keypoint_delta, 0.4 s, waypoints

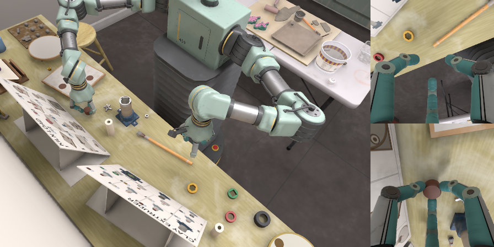R -327 951 686, 0 100 0, 93 0 37, 29, tips 0 -23 147, 19 11 147, -20 11 147. L 112 794 449, 0 100 0, -79 0 62, 52, tips 0 34 147, 29 -17 147, -30 -17 147. Base. Camera 989, 8 83 56, 99 -10 0

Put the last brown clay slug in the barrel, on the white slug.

R606377496512500506486500495t500505498i494496497m506496497 L501500500502499498495499503t500499500i500500500m500500500 B500500500
